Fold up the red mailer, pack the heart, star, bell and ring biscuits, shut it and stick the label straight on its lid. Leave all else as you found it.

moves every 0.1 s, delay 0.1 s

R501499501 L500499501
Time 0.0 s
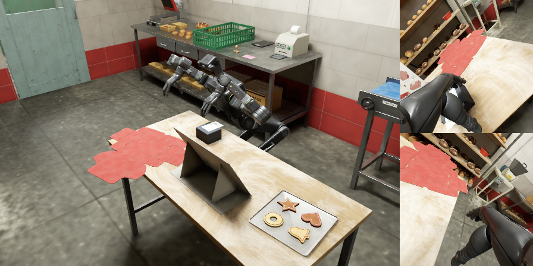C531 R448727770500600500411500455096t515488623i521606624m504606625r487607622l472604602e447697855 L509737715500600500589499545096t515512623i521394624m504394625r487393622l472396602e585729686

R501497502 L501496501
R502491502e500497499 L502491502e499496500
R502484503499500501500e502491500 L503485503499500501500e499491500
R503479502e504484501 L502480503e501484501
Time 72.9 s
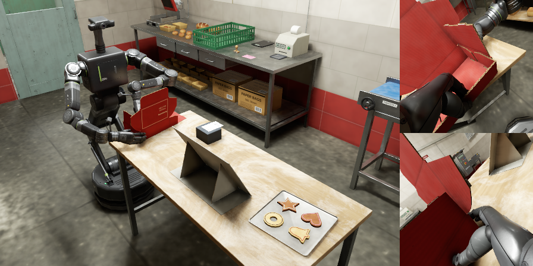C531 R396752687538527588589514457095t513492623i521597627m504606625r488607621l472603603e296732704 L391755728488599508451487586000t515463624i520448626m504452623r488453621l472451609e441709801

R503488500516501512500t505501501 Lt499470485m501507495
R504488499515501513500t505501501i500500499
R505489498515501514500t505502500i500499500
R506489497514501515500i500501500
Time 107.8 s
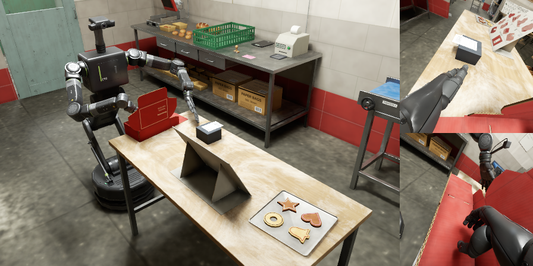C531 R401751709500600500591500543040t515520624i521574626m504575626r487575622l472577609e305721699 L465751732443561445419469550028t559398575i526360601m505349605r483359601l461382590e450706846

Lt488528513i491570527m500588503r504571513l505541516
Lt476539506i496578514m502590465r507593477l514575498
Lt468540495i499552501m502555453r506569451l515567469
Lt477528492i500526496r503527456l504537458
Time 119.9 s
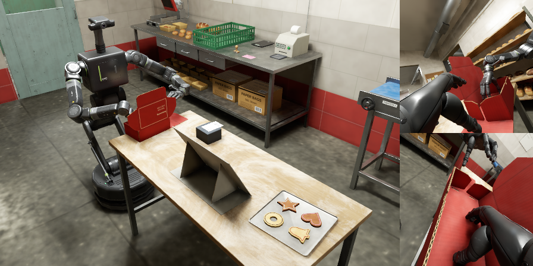C531 R402763709502600499591499542085t515496624i521596625m504596624r487597622l473596607e304726702 L439740754456558431509579560096t515511623i521399626m504395625r488395621l472399604e431728870

L514517544483494501500t500485501i500509499m500512500r500513500l501507503e448543512
L512521547483492501500t500487500i500510499m500512500r500513500l500509502e442544504
L504526544484490502500t500487500i500512500m500512500r500513500l500511502e437543497
L496531540486488503500t500494500i500506500m500512500r500510500l500507501e437537494
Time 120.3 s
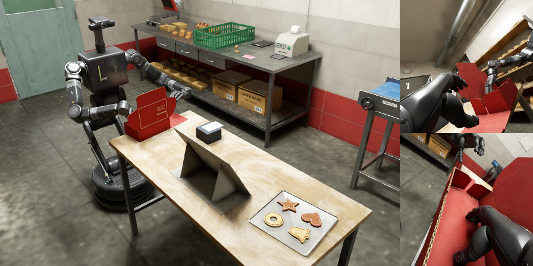C531 R402763709502600499591499542085t514496624i521596625m504596624r487597622l473596607e304726702 L444745769462543418505590544072t515496624i521410625m504408625r488410621l473410609e415741873

L489535537487487504500t500494500i500506500m500505500r500505500l500504500e437530491
L486536535488487504500t500499500i500501500m501500500r500502500e444521492
L488542527489487503500t500489499i500506500m500501500r500501500e457516488
L493547515491489503500t500498500i500502500m500503500e472516475
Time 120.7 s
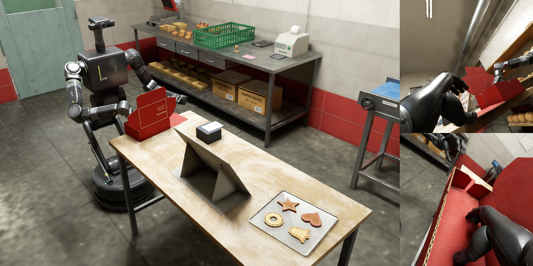C531 R402763709502600499591499542085t514496624i521596625m504597624r487597622l473596607e304726702 L442757785477524406495596526055t515488624i521419625m504418625r488419621l473418609e390753870

L497549499492491502500t500490500i500506500m500504500e486515463
L498545484494494502500t500503500i500499500m500501500
L498532470497496501500
L495514461
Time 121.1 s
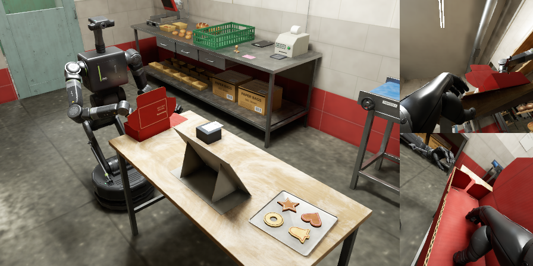C531 R402763709502600499591499542085t514496624i521596625m504597624r487597622l473596607e304726702 L440776787489512401489598513044t515481624i521423625m504421625r488420621l473418609e383759857

L497490467501503499500
L501468483502507499500
L504456495504511498500e510495518
L502455496506514497500e519492522
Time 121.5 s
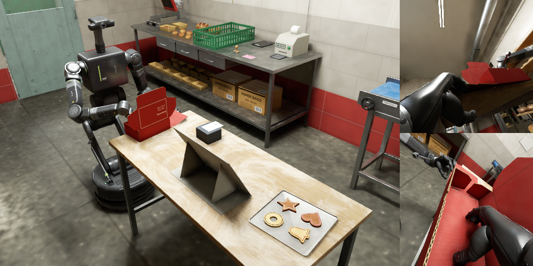C531 R402763709502600499591499542085t514496624i521596625m504597624r487597622l473596607e304726702 L439774775487512402490599513050t515486624i521421625m504421625r488420621l473418609e384760851

L500459493508516496500
L498461489509517495500
L496463486509517493500
L493465483509516492500
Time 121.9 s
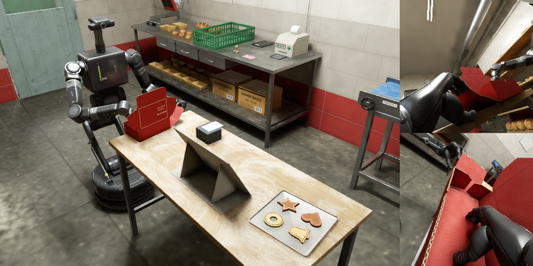C531 R402763709502600499591499542085t514496624i521596625m504597624r487597622l473596607e304726702 L438755772464525410501596527050t515486624i521421625m504421625r488420621l473418609e397755859

L491468479509514491500
L489471475510513490500i501498500
L487474471511512488500
L485477469511511487500e535484489
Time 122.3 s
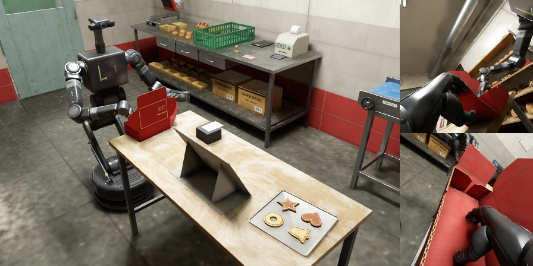C531 R402763709502600499591499542085t514496624i521596625m504597624r487597622l473596607e304726702 L435745766453540421517592536050t515486624i521422625m504420625r488420621l473418609e407752859

L484482469511509487500
L483487469511508486500i500497501
L483492469511508486500
L483494469511508486500
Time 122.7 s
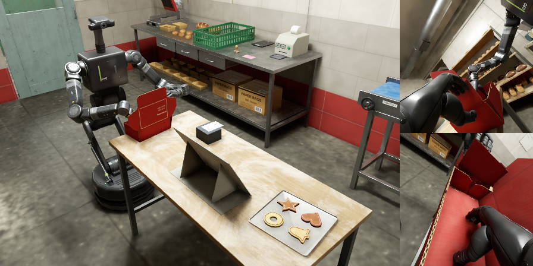C531 R402763709502600499591499542085t514496624i521596625m504596624r487597622l473596607e304726702 L427738753452563439542578547051t515486624i522420626m504420625r488420621l473418609e423744850

L486500472512505485500i499499500
L489506476512502485500
L494513479514501486500i499499500
L499519479515501487500
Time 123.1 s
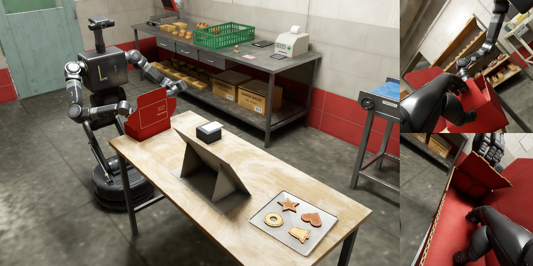C531 R402763709502600499591499542085t515496624i521596625m504596624r487597622l473596607e304726702 L423739743463581454560558555051t515486624i521420626m504420625r488420621l473418609e431738841

L505523480516501489500
L508525482517502490500i500501499
L508517488513502493500i500502499m500501500
L504508494i500501500
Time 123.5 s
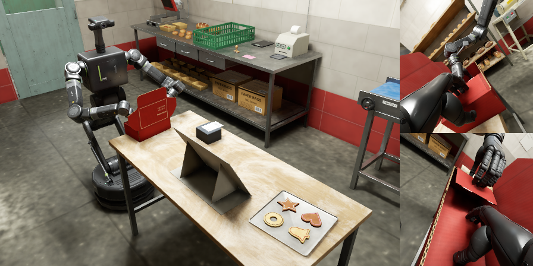C531 R402763709502600499591499542085t515496624i521596625m504596624r487597622l473596607e304726702 L425749736475594475569535564051t515486624i521420625m504419625r488420621l473418609e435733830

hold
hold
L501503497503499496500t500499500m500501500r500501500l500501500
L503505495507499493500t500495500m500500501r500505500l500505500
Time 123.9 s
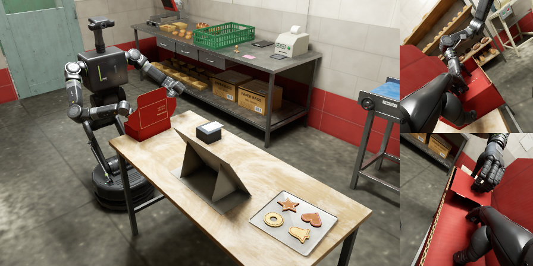C531 R402763709502600499591499542085t515496624i521596625m504596624r487597622l473596607e304726702 L426750736476595478569532564051t515486624i521420625m504419625r488420621l473418609e435733830

L503506494509499491500m499500500
L503507494509499490500t500496500m499500500r500505500l500505500
L502511495509499490500t500497501m500501500r500505500l500505500
L501514497509499490500t500497500r499500500l500505500
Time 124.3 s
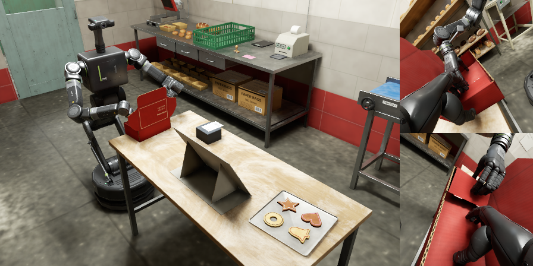C531 R402763709502600499591499542085t515496624i521596625m504597624r487597622l473596607e304726702 L427752735487598488571518568047t515482624i521420626m504419625r488424621l472423609e437730826

L500517499510499490500t500497500r500499500l500505500
L500516499509500491500t500496500l500505500
L500511499506500495500l500505500
L500505500502500498500t499497500l500505500
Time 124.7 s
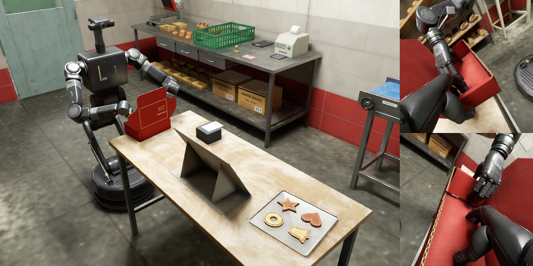C531 R402763709502600499591499542085t515496624i521596625m504597624r487597622l473596607e304726702 L428758734501600500572499569043t516478624i521420626m504419626r488423621l472430609e438728822

Lt499496500l500499500
L501500501l500499500
L501500501t500496500
Lt500496500
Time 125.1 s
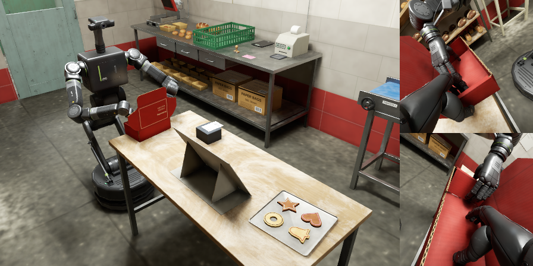C531 R402763709502600500591499542085t515496624i521596625m504597624r487597622l473596607e304726702 L428759734503600502572497569039t515474624i521420626m504419626r488423621l472431609e438728821

L501500500500500501500t500496500
L501500501t500496500
hold
Lt501495498i500504499m500503499l500493500
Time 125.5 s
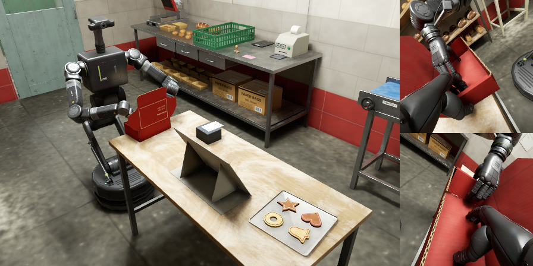C531 R402763709502600500591499542085t515496624i521596625m504597624r487597622l473596607e304726702 L428759735502600502572498569035t515470625i521420626m504419626r488423622l472430609e438728822

L501500500t502482493i500512498m500507498r500503500
Lt504470487i500518497m500510498r500505499
L500499500499500501500t504470486i500517497m500509498r500505499l501500500
Lt503472487i500516497m500507499r500504499
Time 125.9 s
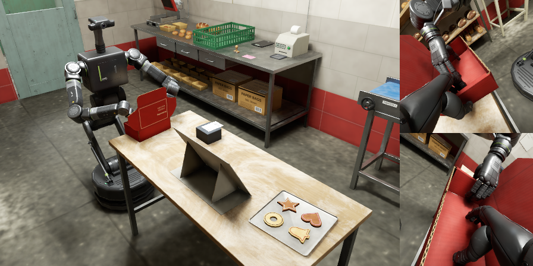C531 R402763709502600500591499542085t515495624i521596625m504596624r487597622l473596607e304726702 L429760735502600502572497569023t516463623i521426625m504425624r488425621l472424609e438728822

L498498499t503472487i499516497m500507499r500504500
Li499516496l500501500
L499499499t503471486i499517496m500508498
L498499499499500500500i500516496r500504499
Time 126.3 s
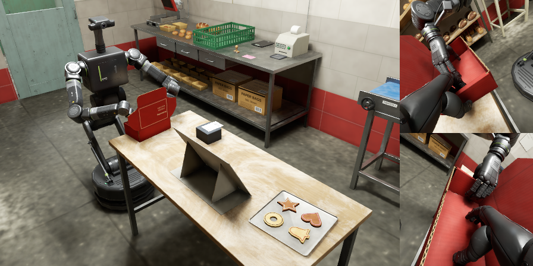C531 R402763709502600500591499542085t515495624i521596625m504596624r487597622l473596607e304726702 L430760736501600501572498569018t515461622i520428625m504428624r488428621l473425609e438729823

L498499498t504473486r500504499l500501500
Lt504474487r500504499
L497498497t504473487i500514497m501506499
L497498498499500501500r500503500l500501500
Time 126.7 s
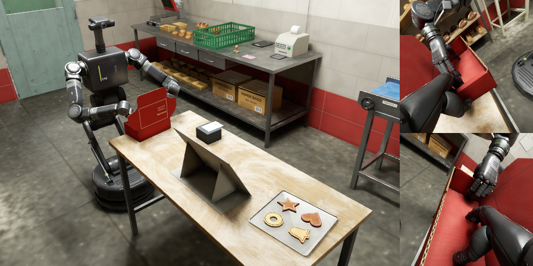C531 R402763709502600500591499542086t515495624i521596625m504596624r487597622l473596607e304726702 L430760736501600501572499569011t515458622i521432624m504431623r488431620l473426609e438729823

Lm500505499
L497498497t503474487i499513496m500505499r500502500
Li499513496m500505499r500503500l500501500
hold
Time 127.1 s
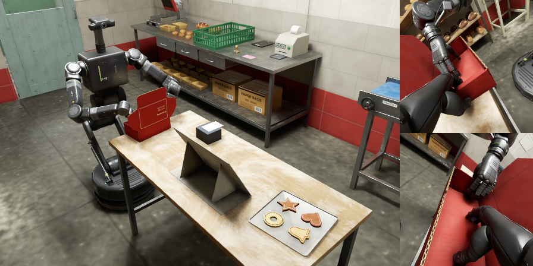C531 R402763709502600500591499542086t515495624i521596625m504596624r487597622l473596607e304726702 L430760736500600500572499570005t516455621i521435624m504434623r488433621l473426609e438729824

Lt503475487i500513496m500505498
Lr500503500l500501500
hold
Lt501487494i499506498m500502499r500501500
Lt500500499i499500500m500500501r500499500l500499500
Lt500501500i500499500m500499500l500498500
Lt500501500i500498500m500498500r500498500l500497500
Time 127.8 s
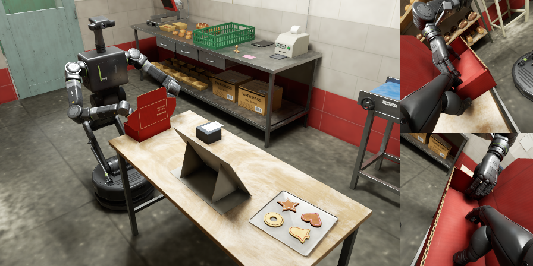C531 R402763709502600500591499542086t514495624i521596625m504595624r487597622l473596607e304726702 L430760736500600500572500569006t515456622i520436624m504435624r487435621l473428609e438729824

L498499498t500500499i500497500m500497500r500497500l500497500
Lt500500499i500497500m500496500r500496500l500497500
Lt500514501i500491501m500491501r500491500l500492500
Lt500522501i500490501m500490501r500492500l500492500
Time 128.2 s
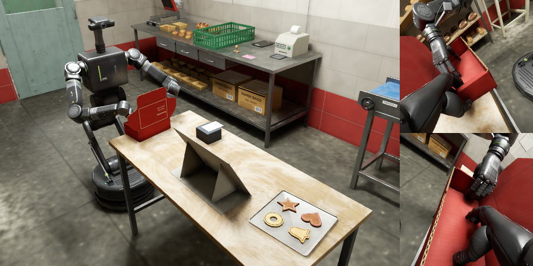C531 R402763709502600500591499542086t515495624i521596625m504596624r487597622l473596607e304726702 L430760736500600500572500569013t515461623i521433624m504432624r487431621l473424609e438729824

Lt500521501i500493501m500494501r500495500l499496500
Lt500509500i500499500m500499500r501500500l499501500
Li500502500m500502500r500501500l500503500
Ll500504500
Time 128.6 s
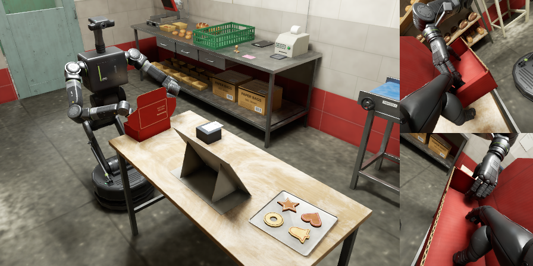C531 R402763709502600500591499542086t515495624i521596625m504596624r487597622l473596607e304726702 L429760736500600500572500569043t515482624i521424625m504423625r488424621l472418610e438729823

Lt500499501l500504500
hold
hold
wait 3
L499489499
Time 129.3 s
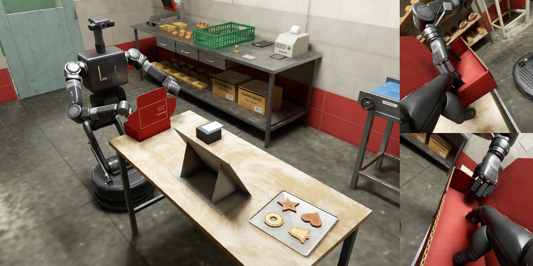C531 R402763709502600500591499542086t515495624i521596625m504596624r487597622l473596607e304726702 L429760736500600500572500569040t515480625i521426625m504425625r487425621l472423610e438729824

L498471499
L498457499500501500500
L499453501
L503465505
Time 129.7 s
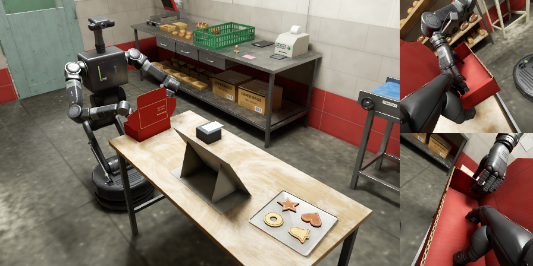C531 R402763709502600500591499542086t515495624i521596625m504596624r487597622l473596607e304726702 L429750736500600500572500569040t515480625i521426625m504425625r487425621l472423610e440726822

L510485512
L512499513
L507502508
hold
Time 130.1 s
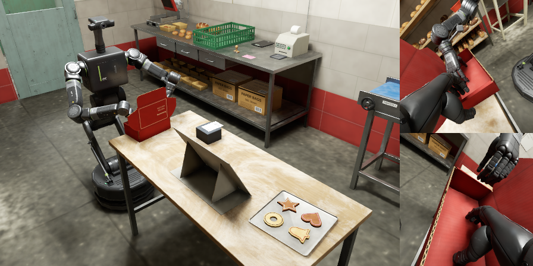C531 R402763709502600500591499542086t515495624i521596625m504596624r487597622l473596607e304726702 L432742740500600500573500569040t515480625i521426625m504425625r487425621l472423610e442722824

hold
hold
L500506499
L501511500
L501514501
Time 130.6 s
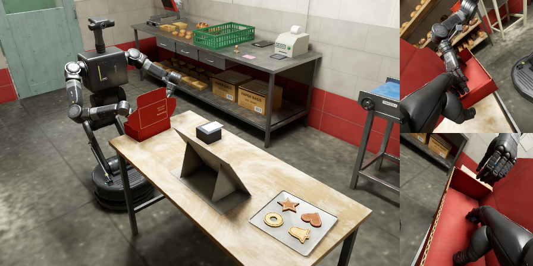C531 R402763709502600500591499542086t515495624i521596625m504596624r487597622l473596607e304726702 L432742740500600500573500569040t515480625i521426625m504425625r487425621l472423610e442722824

L501512501
L502515502m500500501
L503518502
L503517503i501499501m500500503
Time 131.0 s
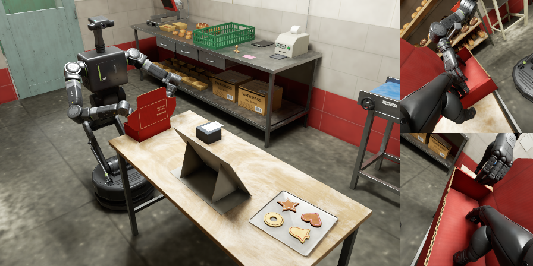C531 R402763709502600499591499542085t514496624i521596625m504596624r487597622l473596607e304726702 L432745740499600498573502569039t515480625i521427625m504426623r487425621l472423610e442724825

Li501498501
L504516503504500499500m499499504
hold
Lm499498504
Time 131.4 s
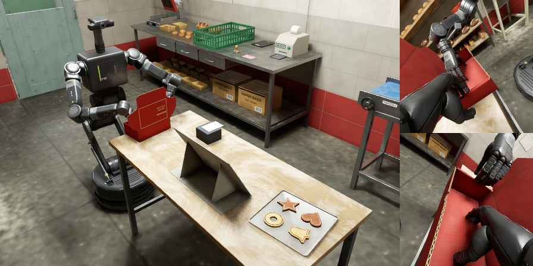C531 R401763709502600499591499542085t514496624i521596625m503597624r487597622l473596607e304726702 L432745740499600496573504568039t515480625i521426625m504426623r487425621l472423610e441724826

Lm499498505
hold
Rt502512502i500494501m501496501r500493500l500496502 L503513502
Rt502525501i499487501m501492501 L502506502
Rt503539498i499480500m501488500 L502499501
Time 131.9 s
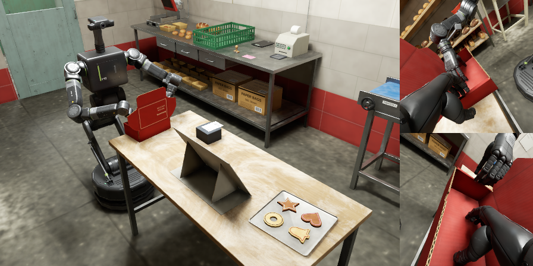C531 R401763709502600499591499542084t514496624i521595626m503597625r487593622l473593608e305726702 L432745740499600496573503568040t515480625i521426626m504426625r487425621l472423610e441724826

Rt503542497i499479500m501488500 L501493500i500499500m500498504
R498502500t503539494i500481499m500490499r500496500l500498501 L497492495i500500499m500498502
R498483500t503535490i500479496m500487498r500491500l499492500 L490495488i500501500m500500499
R497462499t502522491i500476495m500482498r500486500l499487500 L488503486m500502497
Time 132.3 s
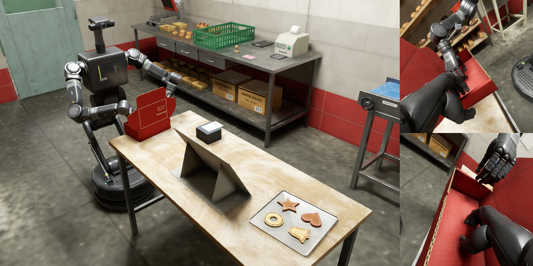C531 R401761709499600500591501542019t517541619i520570625m504580624r487586622l473587610e305725701 L431742738500600500573500569041t515480625i521425625m503424629r487425621l472423610e442723823

R498447500t498478505i501504501m500495501 L490512491m501502497
R496458501500499500500m500501502 L494514497
R497478500l500499500
R499495500
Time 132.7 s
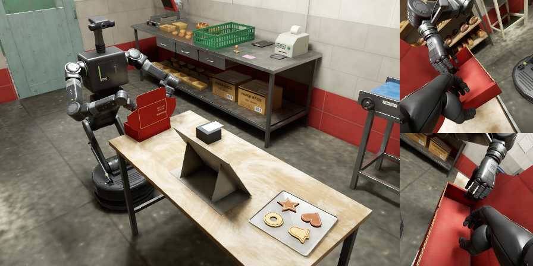C531 R401745708500600500590500543037t515522624i521573626m504574625r487575622l472577609e306719698 L429747736500600500573500569040t515480625i521426626m504426626r487425621l472423610e440725821

hold
hold
R491489494500496500500 L498507501
R482480487500491500500 L498516501
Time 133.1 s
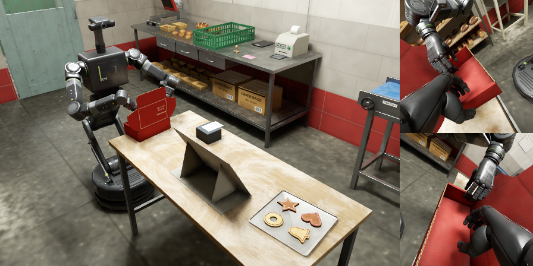C531 R400745707500600500589500545040t515519624i521574626m504574625r487575622l472577609e306718697 L429748735500600500573500569040t515480625i521426626m504426626r487425621l472423610e440725821

R474483479500486499500 L498521501
R470494476500484500500 L498520500
R469503474500484500500 L498513499
R472509477500485500500 L499505500
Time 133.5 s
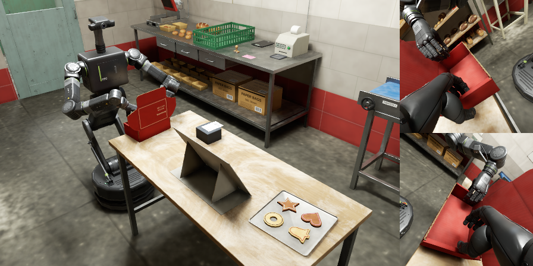C531 R390740699500600500580500560040t515519624i521574626m504574625r487575622l472577609e301715695 L428755735500600500573500569040t515480625i521426626m504426626r487425621l472423610e439727822

R483519486501491500500
R493527495
R499531501500499501500
R500529501
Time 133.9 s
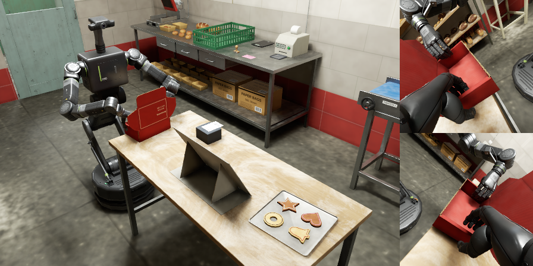C531 R385749694500600501573499568040t515519624i521574626m504574625r487575622l472577609e297717695 L428756735500600500573500569040t515480625i521426626m504426626r487425621l472423610e438728823

R499518501
R499507500
hold
hold
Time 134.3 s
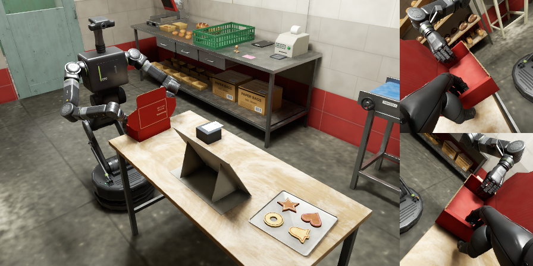C531 R385756694500600500573500569040t515519624i521574626m504574625r487575622l472577609e297720697 L428756735500600500573500569040t515480625i521426626m504426626r487425621l472423610e438728823

R499499501
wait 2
R499499502 L499499502
L498498502
hold
L499499501
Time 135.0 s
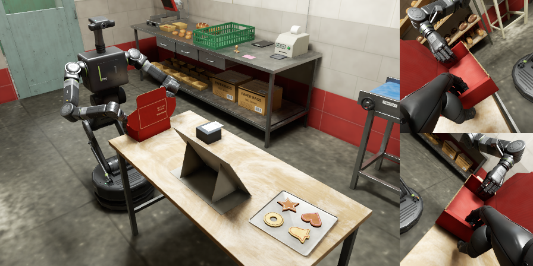C531 R385756694500600500573500569040t515519624i521574626m504574625r487575622l472577609e297720697 L428755736500600500573500569040t515480625i521426626m504426626r487425621l472423610e438728823

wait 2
Rt500506500i500494500m500495500r500494500l500494500 Lt500494500i500507500m500506500r500505500l500504500
hold
Ri500494500m500495500r500494500l500494500 Lt500494500i500507500m500506500r500505500l500504500
Rt500504500i500494500m500495500r500494500l500495500 Lt500495500i500507500m500506500r500505500l500504500
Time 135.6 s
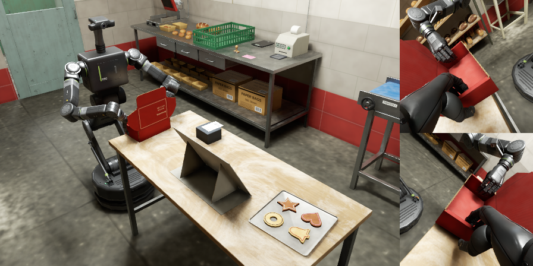C531 R385756694500600500573500569029t515525624i521568626m504569625r487569622l472571609e297720697 L428755736500600500573500569027t515475625i521432626m504432626r487430621l472427610e438728823

Rt500504500i500494500m500495500r500494500l500495500 Lt500495500i500507500m500506500r500505500l500504500
Rt500504500i500494500m500495500r500494500l500495500 Lt500495500i500507500m500506500r500505500l500505500
Rt500504500i500494500m500495500r500494500l500495500 Lt500495499i500507499m500506499r500505500l500505500
Rt500504500i500494500m500495500r500494500l500495500 Lt500495499i500507499m500506499r500505500l500506500
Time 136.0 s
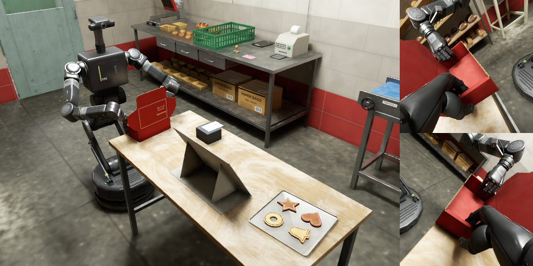C531 R385756694500600500573500569019t515528624i521562626m504564625r487562622l472565609e297720697 L428755736500600500573500569015t515469625i521440626m504438626r487435621l472432610e438728823

Rt500504500m500495500r500494500l500495500 Lt500495500i500507500m500505500r500505500l500506500
Rt500504500i500499499m500495500r500499499l500495500 Li499501499m500504500r500505500l500506500
Rt500505500m500495500l500495500 Lt500501500i499502499m499500500r500505500l500507500
Rt500505500m500500499l500495500 Lt500495498i499506498m500501499r500509500l500510500
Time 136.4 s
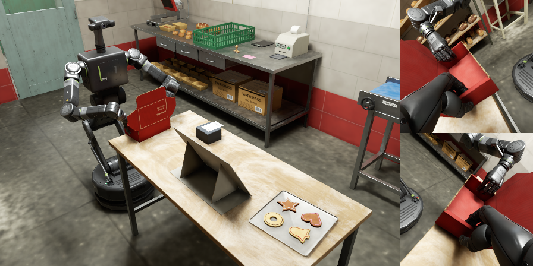C531 R385756695500600500573500569010t515533624i521559626m504559626r487559622l472559609e297720697 L428755736500600500573500569007t515466625i521443626m504443626r487442622l472439610e438728823

Rt500505500m500501499l500495500 Lt501488496i499510497m500503498
Rt500503500l501500500 Lt501484494i499512496m500505498r501504499
Rt501505498i499497499m500496499l501498499 Lm500503498r501505498
Rt501511496i499493498m500494499r500499500l501497499 Lt502483494i500511496m500503499l502503499
Rt502516494i499491497m500493498r500498499l500497499 Lr501504498
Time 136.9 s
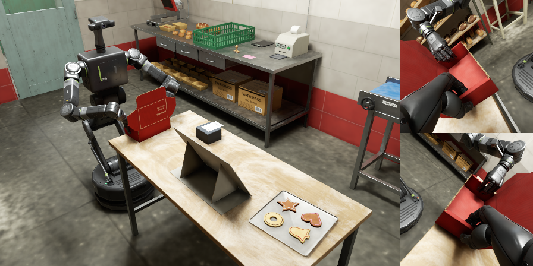C531 R385756695500600500572500569006t515537624i521559625m504559625r487560621l472558610e297720697 L428755736500600500573500568005t515465624i520445626m504444624r487445622l472446610e438728823

hold
Ri500492497l501497499 Ll501503499
hold
Rt501515494
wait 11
R499489500 L501490501
R499480499m500493497 L501480500
R500471493500502499500 L503471493500500500500
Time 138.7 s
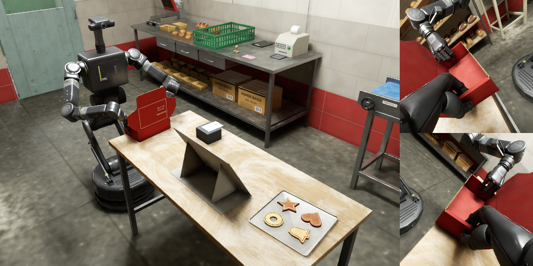C531 R385755695500600500572500569005t515538624i521558625m504558625r487559621l472557609e297720696 L428755736500600500573500568005t516465624i522446626m504445625r488446622l472446610e439728823

R501469487500503500500 L505469485500502500500
R502467481500504500500 L507467478500502500500
R503467478500504500500 L509467475500503500500
R503468478500504500500 L509467474500503499500
